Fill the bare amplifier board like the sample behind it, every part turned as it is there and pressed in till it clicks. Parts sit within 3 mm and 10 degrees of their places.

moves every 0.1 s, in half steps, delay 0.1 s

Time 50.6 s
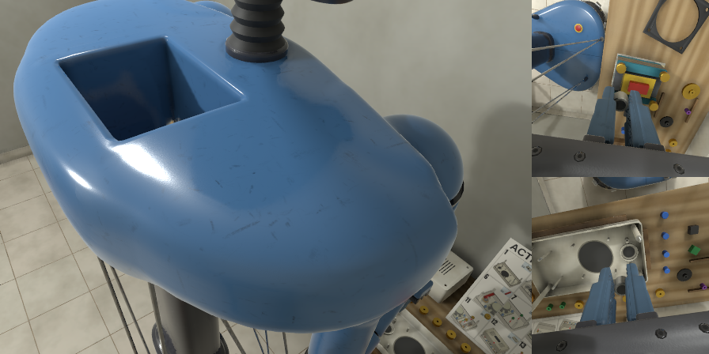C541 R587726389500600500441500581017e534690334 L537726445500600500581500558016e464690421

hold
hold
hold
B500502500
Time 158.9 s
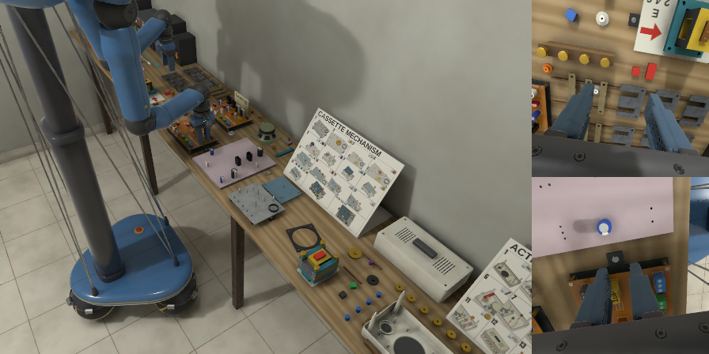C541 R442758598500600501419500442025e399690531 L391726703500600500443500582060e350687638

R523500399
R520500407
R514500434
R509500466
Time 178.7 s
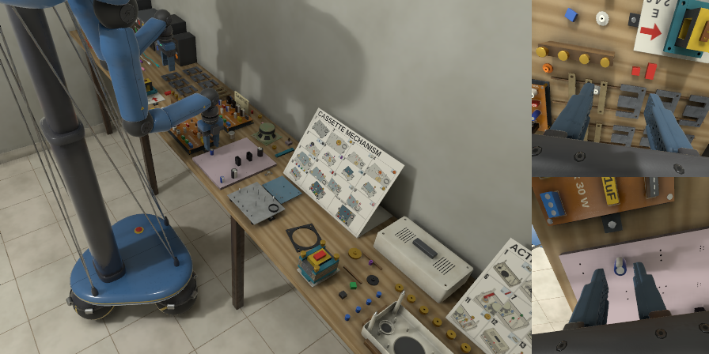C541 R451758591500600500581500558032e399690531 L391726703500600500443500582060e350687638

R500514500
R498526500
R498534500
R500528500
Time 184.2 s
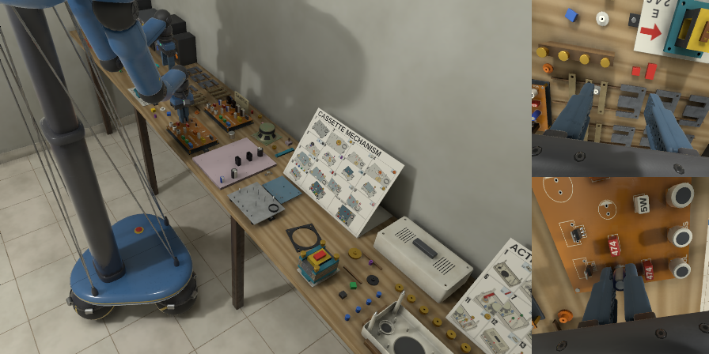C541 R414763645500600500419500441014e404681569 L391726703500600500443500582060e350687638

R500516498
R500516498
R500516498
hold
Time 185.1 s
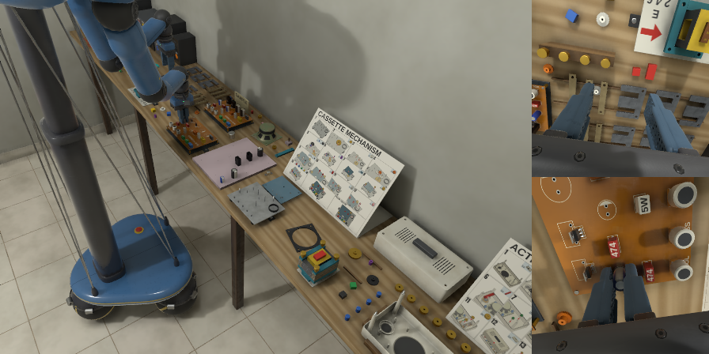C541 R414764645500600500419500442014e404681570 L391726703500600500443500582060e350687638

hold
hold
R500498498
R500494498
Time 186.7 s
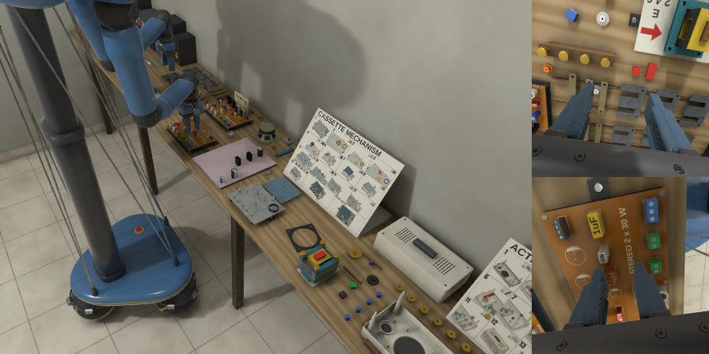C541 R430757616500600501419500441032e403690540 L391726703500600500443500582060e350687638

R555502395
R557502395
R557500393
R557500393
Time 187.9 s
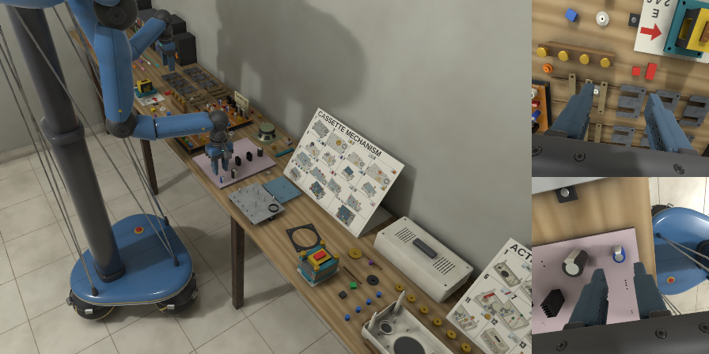C541 R464757549500600501419500442032e387689527 L391726703500600500443500582060e350687638

R504504496
R502502500
hold
hold
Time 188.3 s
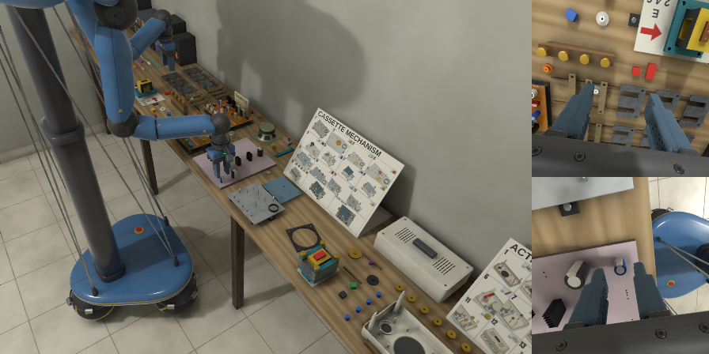C541 R465758547500600500419500441032e388689528 L391726703500600500443500582060e350687638

R500506500
R500514500
R500526500
R500534500
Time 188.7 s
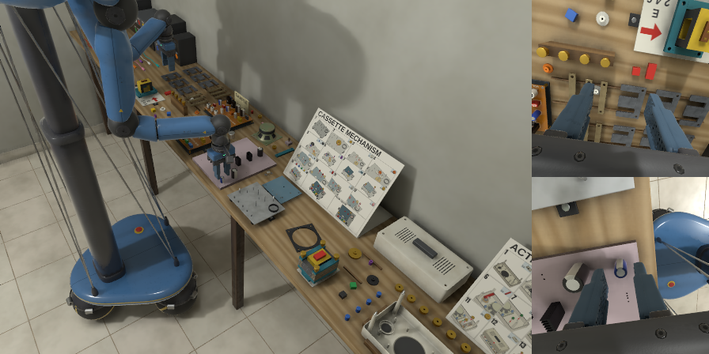C541 R465761547500600500419500442032e389689528 L391726703500600500443500582060e350687638

R500528500
R500518500
hold
hold
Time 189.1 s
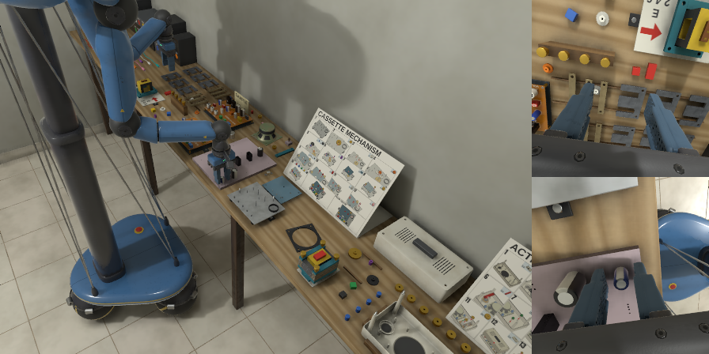C541 R465766547500600500419500442032e390690528 L391726703500600500443500582060e350687638

R500498500500500500468
hold
hold
hold
hold
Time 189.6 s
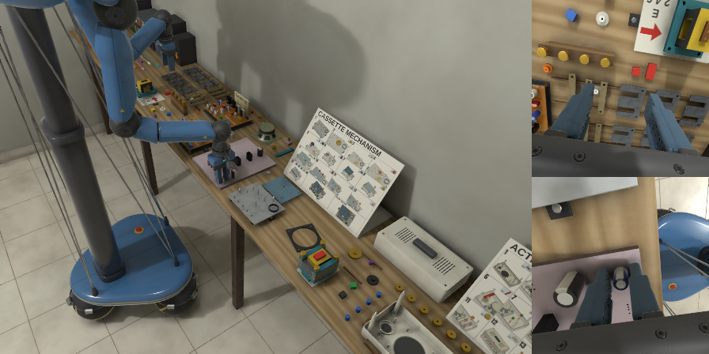C541 R465766547500600500419500442017e390690528 L391726703500600500443500582060e350687638

hold
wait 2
R500490498
R500478498
R498460500
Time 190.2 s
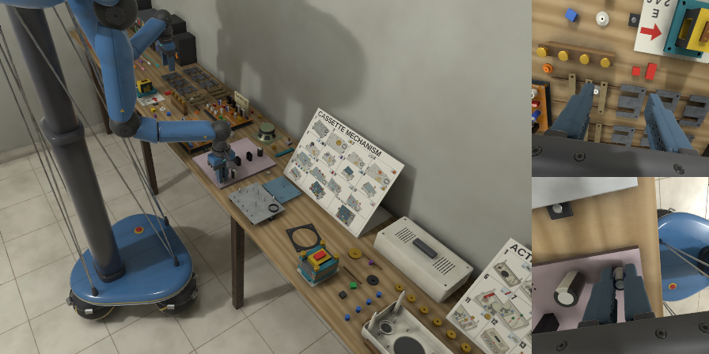C541 R466765547500600500419500441014e390690528 L391726703500600500443500582060e350687638

R498444502
R494454510
R487472524
R475486553
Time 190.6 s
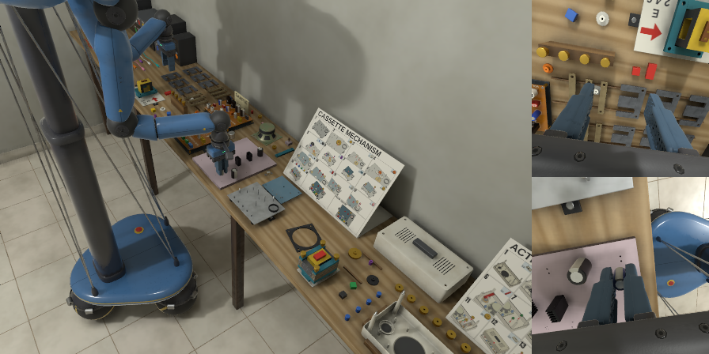C541 R464755549500600500419500442014e387689527 L391726703500600500443500582060e350687638

R462496581
R453500597
R449500603
R449500605
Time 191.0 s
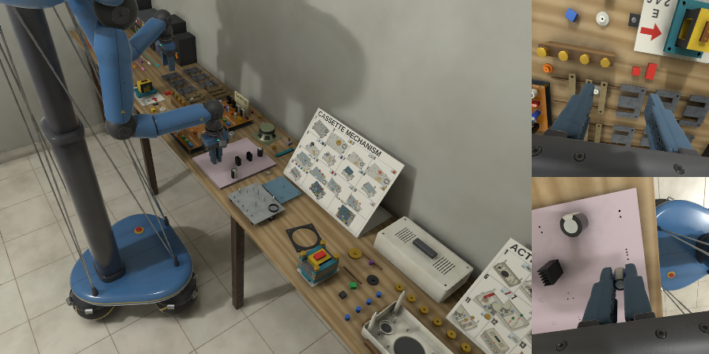C541 R457754564500600499419500441014e388689524 L391726703500600500443500582060e350687638

R449500607
R449502607
R449500605
R447500605
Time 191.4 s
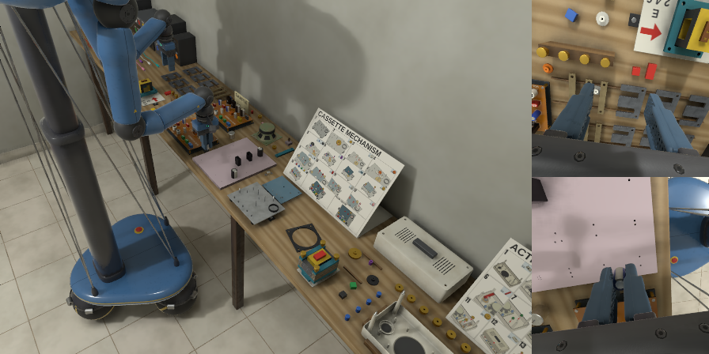C541 R446754587501600500419500441014e395690526 L391726703500600500443500582060e350687638

R447500605
R449500605
R449500605
R451500601
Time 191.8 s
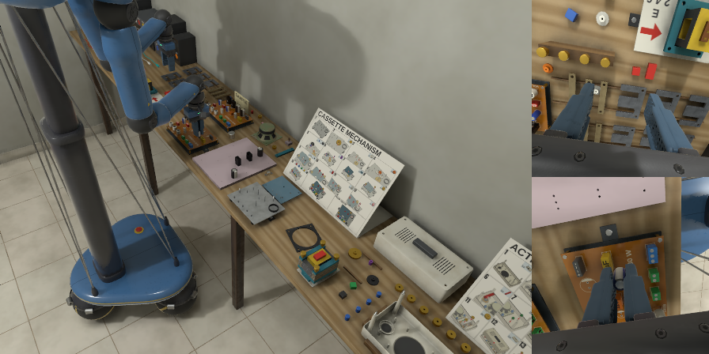C541 R435754610501600500419500441014e402690537 L391726703500600500443500582060e350687638

R456500593
R468504565
R483510536
R494520514
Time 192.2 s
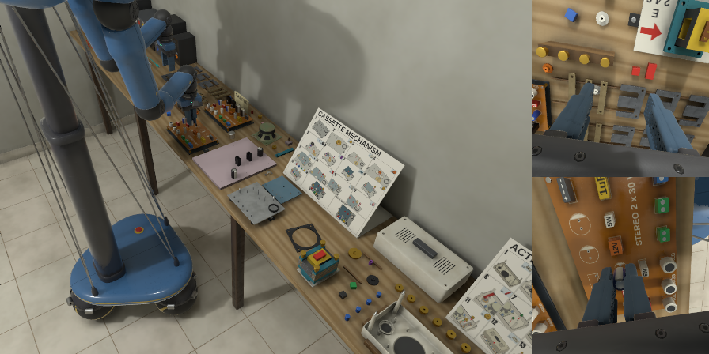C541 R425755629500600500419500441014e405687552 L391726703500600500443500582060e350687638

R498528502
R500522498
R500514500
hold
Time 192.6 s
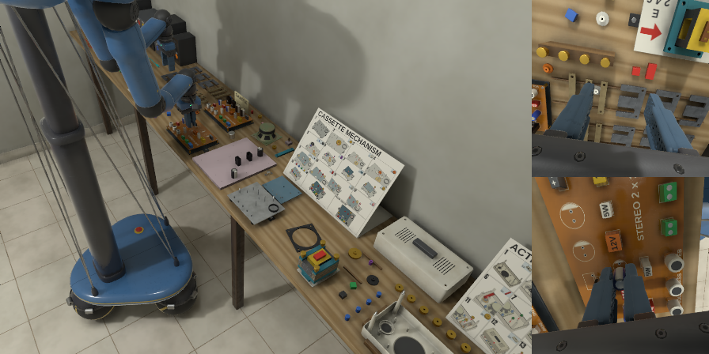C541 R424759631500600500419500442014e405687554 L391726703500600500443500582060e350687638

hold
hold
hold
hold
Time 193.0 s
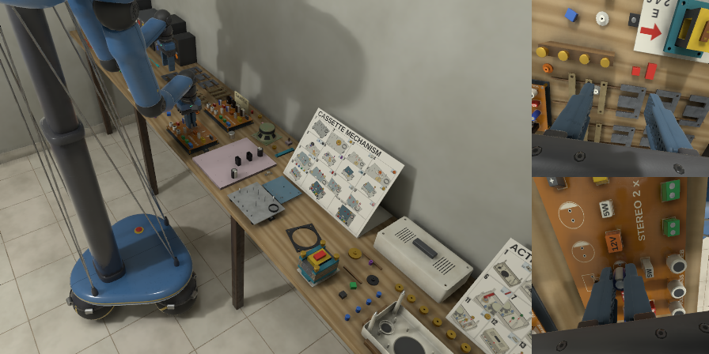C541 R424760631500600500419500442014e405687555 L391726703500600500443500582060e350687638

R502504498
R502508500
R500510500
R498510500
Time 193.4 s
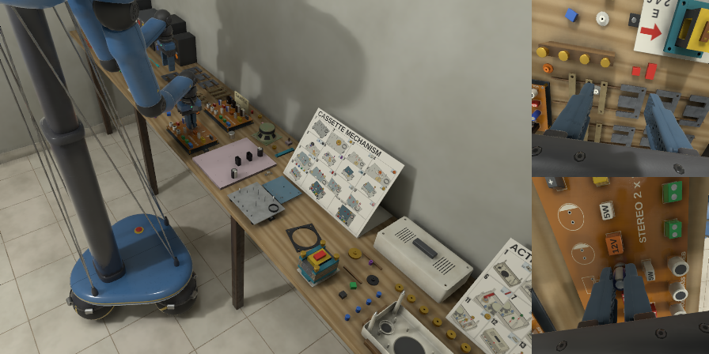C541 R425762631500600500419500442014e406687555 L391726703500600500443500582060e350687638

R500508500
R500510500
R500512500
R500514498
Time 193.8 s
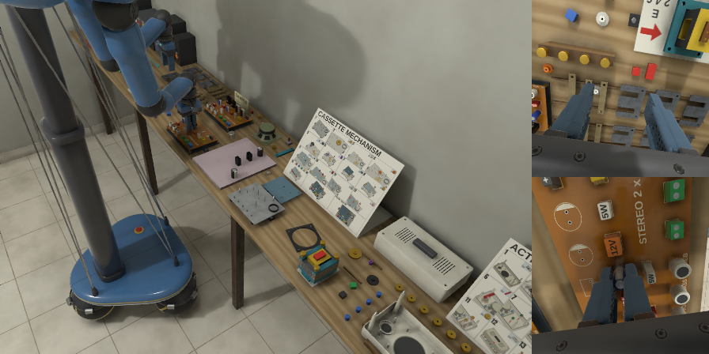C541 R424763631500600500419500442014e406686555 L391726703500600500443500582060e350687638

R500514498
R500516498
hold
hold
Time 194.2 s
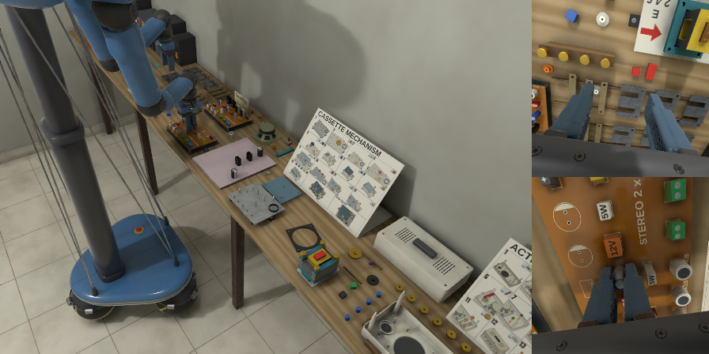C541 R424764631500600500419500442014e406686556 L391726703500600500443500582060e350687638

hold
R500508498
R500502498500500500510
R500500498500500500508
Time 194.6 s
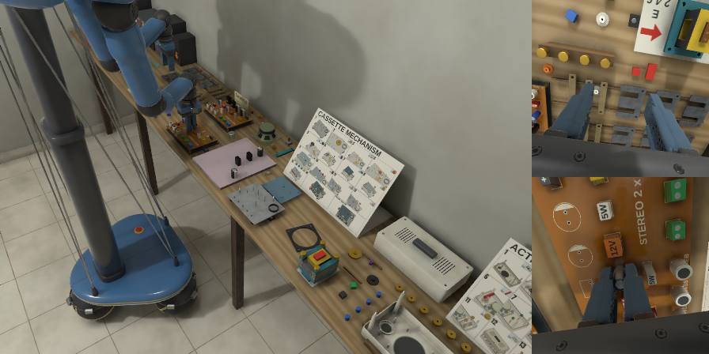C541 R424764631500600500419500442014e406687555 L391726703500600500443500582060e350688638

hold
hold
R500498498
R500492500
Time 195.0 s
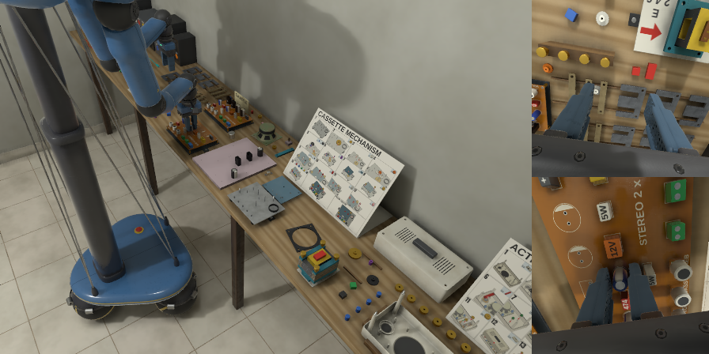C541 R424764631500600500419500442022e405687555 L391726703500600500443500582060e350687638

R500486500
R500474500
R502466498
R510470494
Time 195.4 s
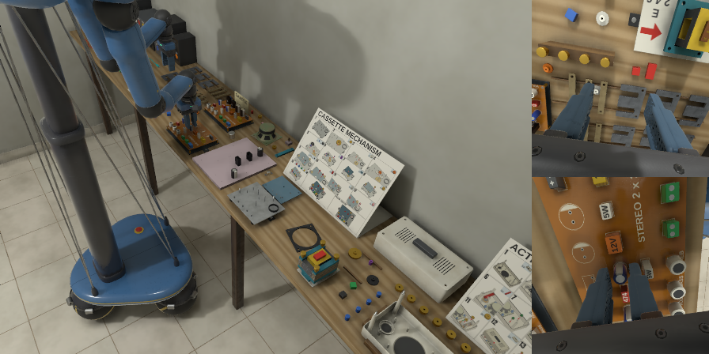C541 R424759631500600501419500442022e405687554 L391726703500600500443500582060e350687638

R526482487498500500519
R557492471
R587498456
R605502447
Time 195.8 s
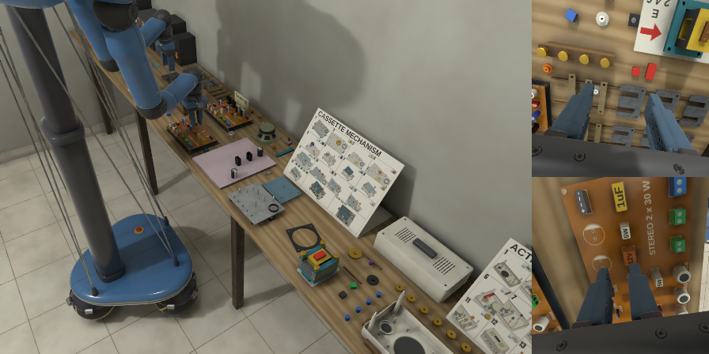C541 R434756626500600500419500441022e407687552 L391726703500600500443500582060e350687638

R612500445
R612500445
R612500445
R614498445
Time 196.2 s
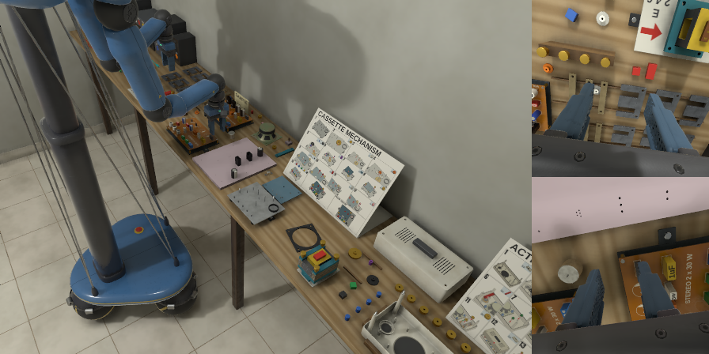C541 R458756614499600500419499442041e412687549 L391726703500600500443500582060e350687638

R614498443
R614500443
R612500445
R609498447
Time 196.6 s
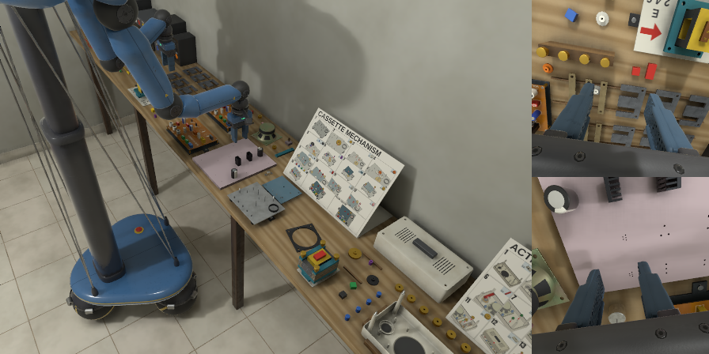C541 R483756601499600500419499442041e421685550 L391726703500600500443500582060e350687638

R599498451
R569500466
R536498483
R514498494
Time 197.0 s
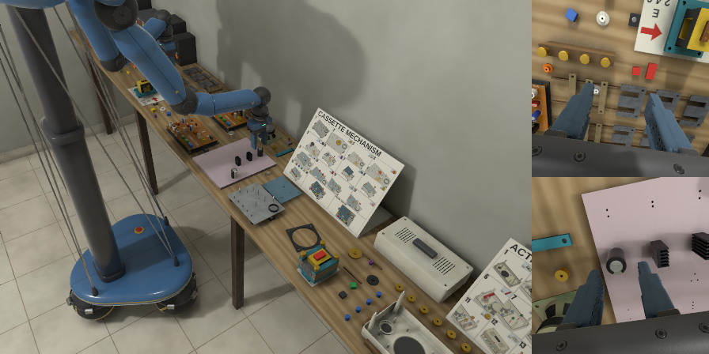C541 R502756592499600500419499442041e435680552 L391726703500600500443500582060e350687638

hold
hold
hold
hold
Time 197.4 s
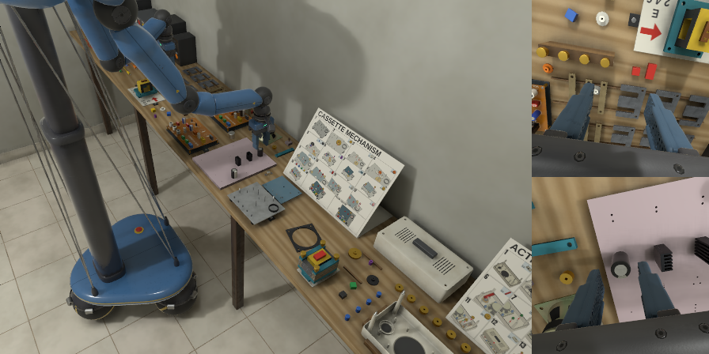C541 R502756592500600500419500442041e435680552 L391726703500600500443500582060e350687638

hold
R500506498
R500514498
R500528500
R500536500
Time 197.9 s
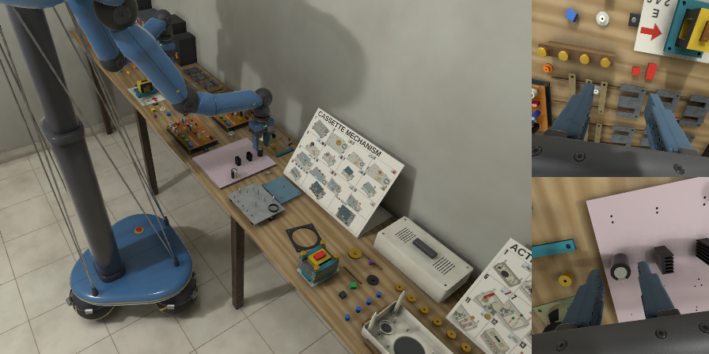C541 R502758592500600500419500442041e436680552 L391726703500600500443500582060e350687638

R500530500
R500518500
R500508500
hold
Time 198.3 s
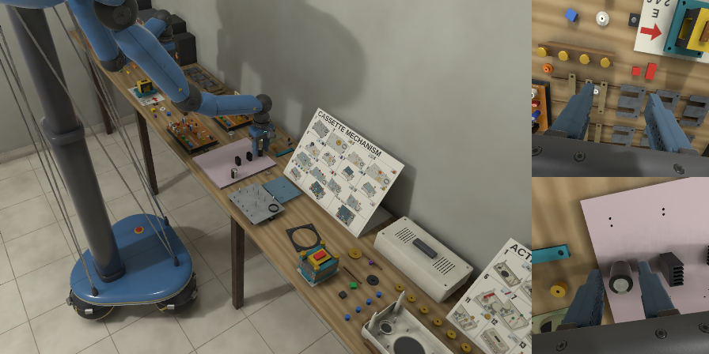C541 R502764592500600500419500442041e438679553 L391726703500600500443500582060e350687638

hold
R498498498500500500460
hold
R500500500
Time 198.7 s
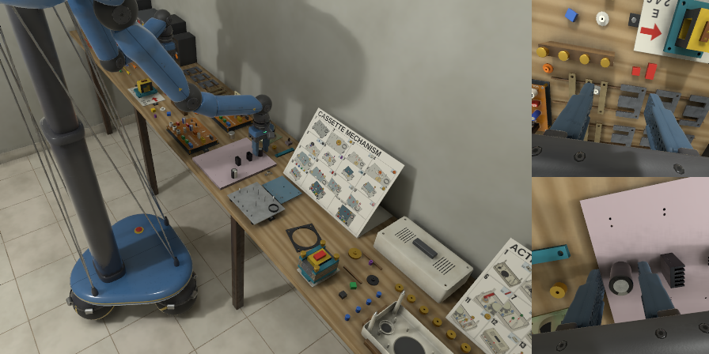C541 R502764592500600500419500442041e438679553 L391726703500600500443500582060e350687638

hold
hold
hold
hold
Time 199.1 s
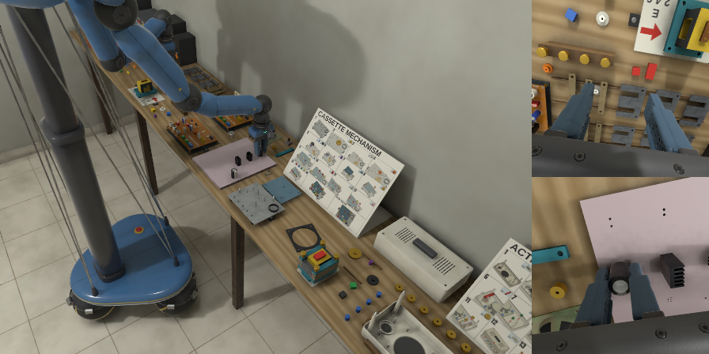C541 R502764592500600500419500442024e438679553 L391726703500600500443500582060e350687638

hold
R500490500
R500478500
R500458500
R498444500500502500500
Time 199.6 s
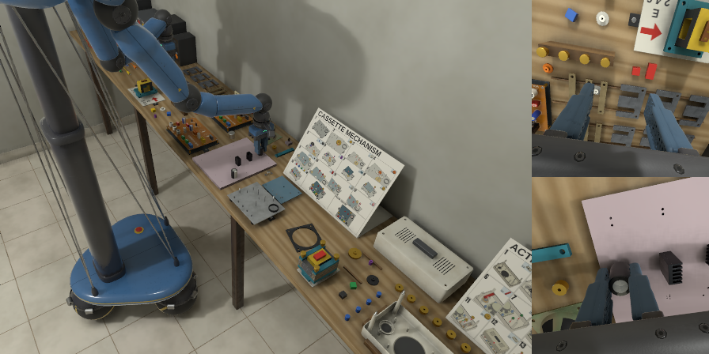C541 R502762592500600500419500442023e437679553 L391726703500600500443500582060e350687638

R492452504500510500500
R482472510500524500500
R463488523500550500500
R445496533500576502500
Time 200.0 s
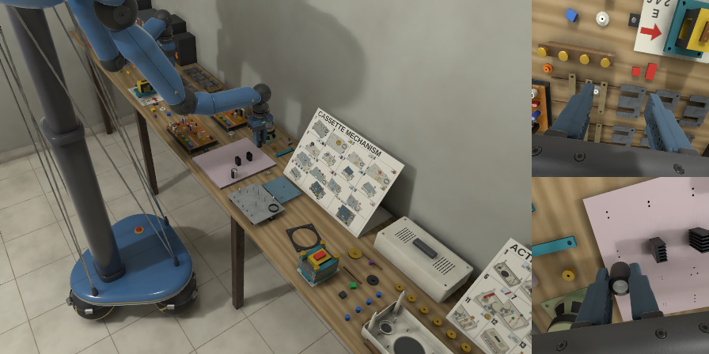C541 R501752593501600500414500449023e433681551 L391726703500600500443500582060e350687638

R433500540500590500500
R429500542502596500500
R427500542502600500500
R429500542500600502500
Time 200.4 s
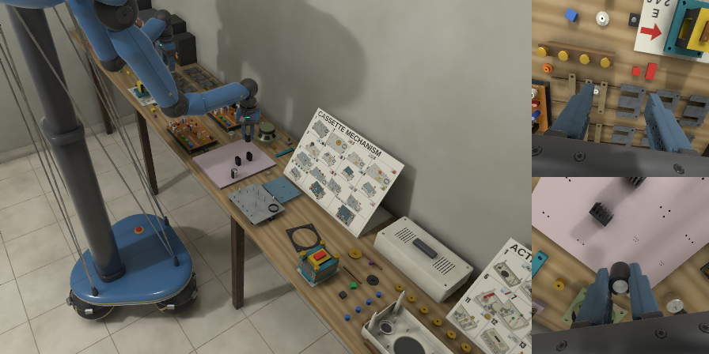C541 R487752601501600500401501512023e425684551 L391726703500600500443500582060e350687638

R429500542500598502500
R431498542502600500500
R429500542502600500500
R429500542500600502500
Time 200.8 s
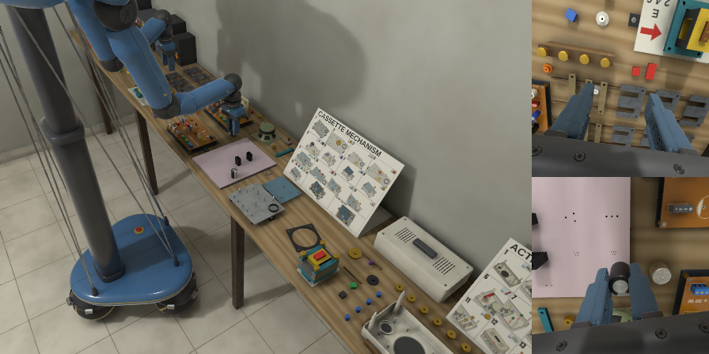C541 R471752611501600500437501577023e418686551 L391726703500600500443500582060e350687638

R429500542500600502500
R429500542500600500500
R429500542502600500500
R429498542502598500500
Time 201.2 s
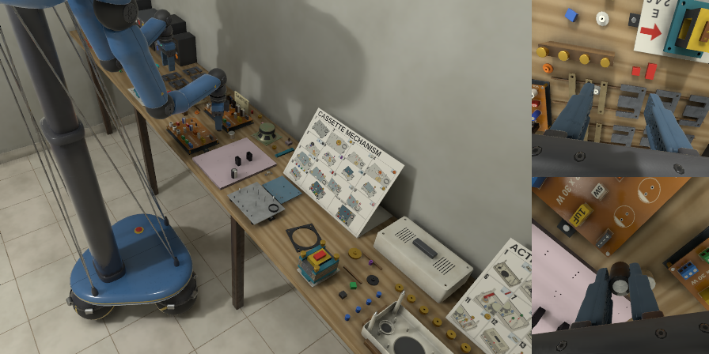C541 R455752620500600499508501600023e413686553 L391726703500600500443500582060e350687638

R431498540500594500500
R439500536500586502500
R457504527502562502500
R476510515502536500500
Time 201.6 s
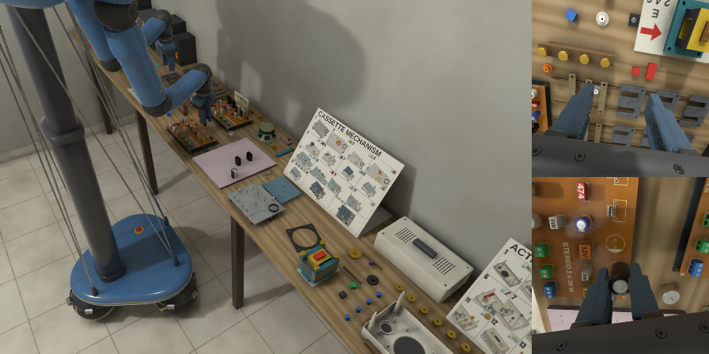C541 R440752629500600499571500571023e410686556 L391726703500600500443500582060e350687638

R490520506500516500500
R498528500
R502524500
R502516500
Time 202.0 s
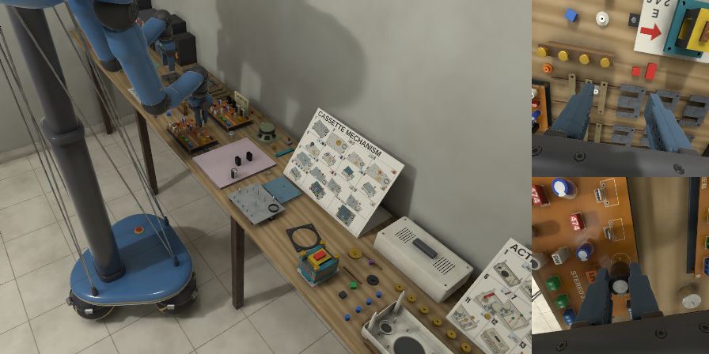C541 R436756631500600500581500558023e409686557 L391726703500600500443500582060e350687638

hold
hold
hold
R498502498
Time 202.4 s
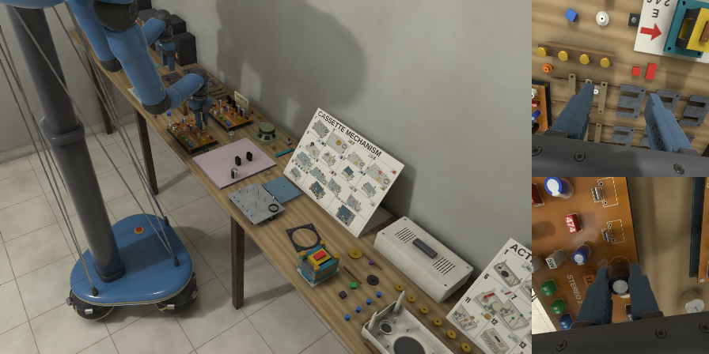C541 R437758631500600500581500558023e409685558 L391726703500600500443500582060e350687638

R498506498
R500508500
R500510500
R500510500
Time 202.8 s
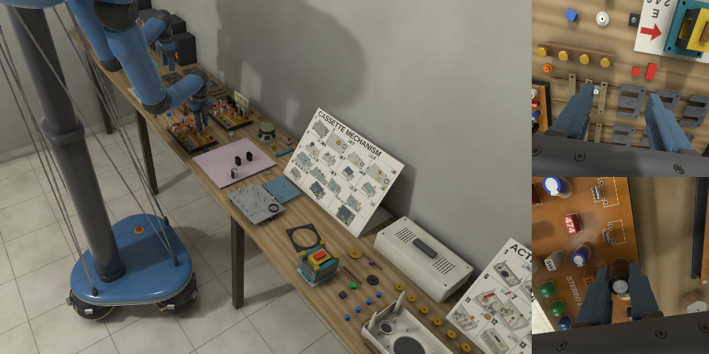C541 R437760631500600500581500558023e409685558 L391726703500600500443500582060e350687638

R500510500
R500512498
R500514498
R500518498
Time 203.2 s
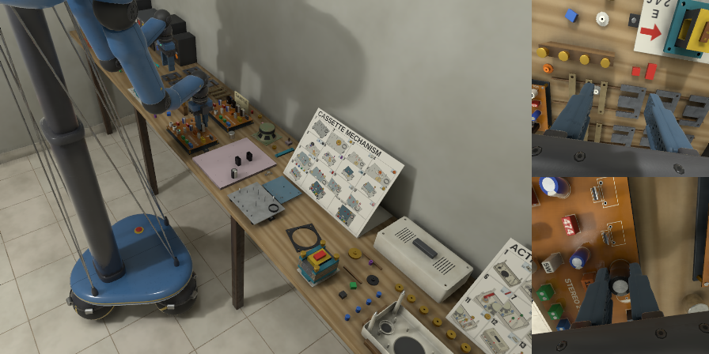C541 R437761631500600500581500558023e410685558 L391726703500600500443500582060e350687638

R500520498
R500518498
hold
hold
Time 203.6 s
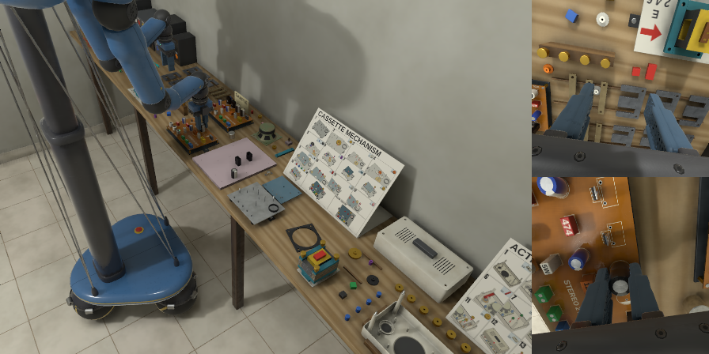C541 R437762631500600500581500558023e410685558 L391726702500600500443500582060e350687638

hold
R500508496
R500502496500500500510
R500500498500500500508
hold
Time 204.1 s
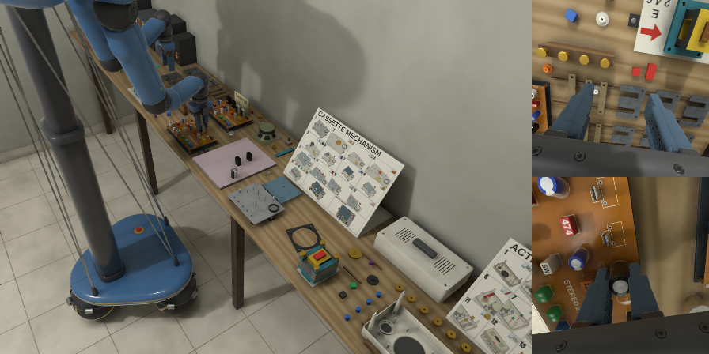C541 R437762631500600500581500558023e409686558 L391726703500600500443500582060e350688638

hold
R498498498
R500494498
R500488500
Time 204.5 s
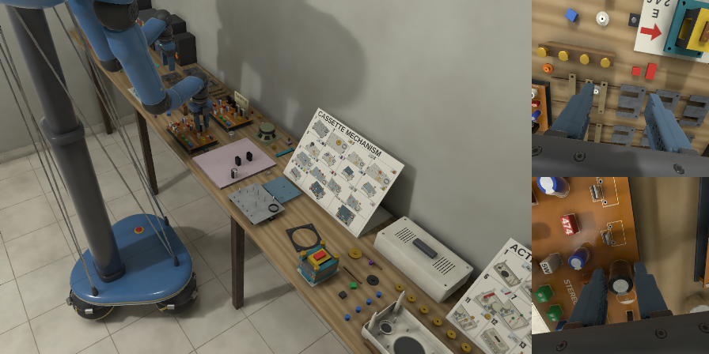C541 R437762631500600500581500558033e409685558 L391726703500600500443500582060e350687638

R500476500
R500468498
R504472490
R513482474500500500510
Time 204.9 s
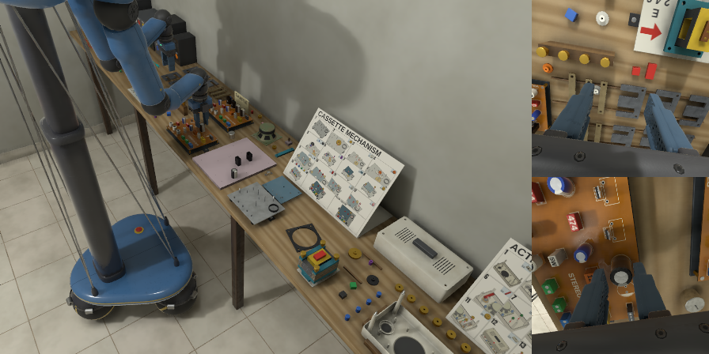C541 R437757631500600500581500558031e409686556 L391726703500600500443500582060e350687638

R530492443
R546500415
R555502399
R557500391
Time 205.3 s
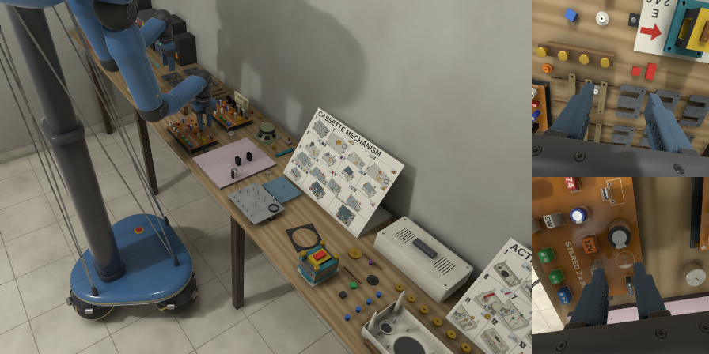C541 R445755616500600501581500558038e407689544 L391726703500600500443500582060e350687638

R557500391
R557500391
R557500391
R559500392
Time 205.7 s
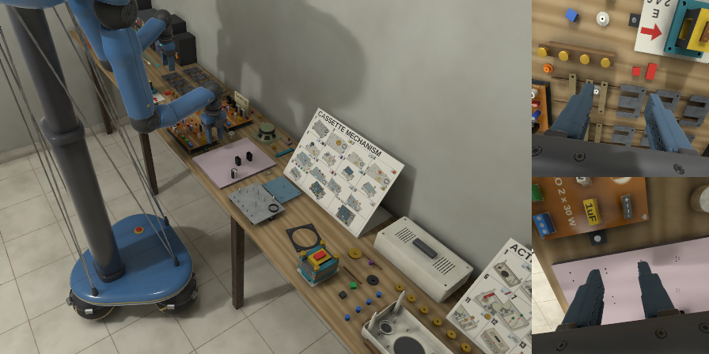C541 R456755595500600501581500558041e403690535 L391726703500600500443500582060e350687638

R559500394
R559502392
R557502395
R553500405
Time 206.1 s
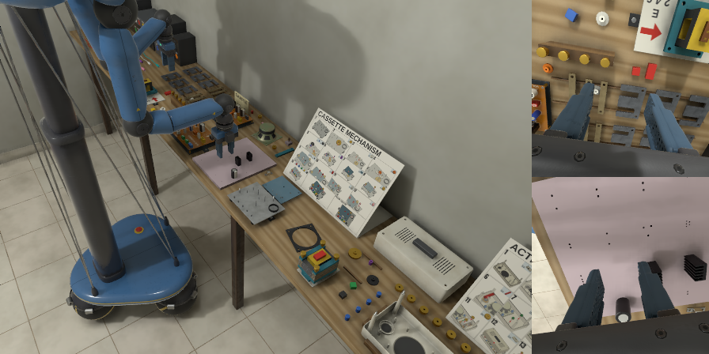C541 R468755571500600501581500558041e399690531 L391726703500600500443500582060e350687638

R538502433
R521506463
R508506486
R502504498
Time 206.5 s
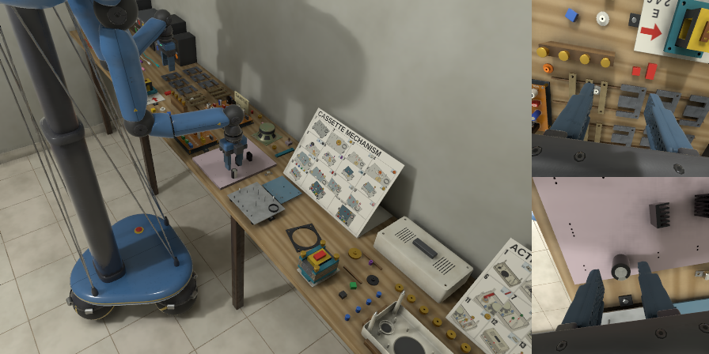C541 R477756555500600501581500558041e401690531 L391726703500600500443500582060e350687638

hold
hold
hold
R500506500
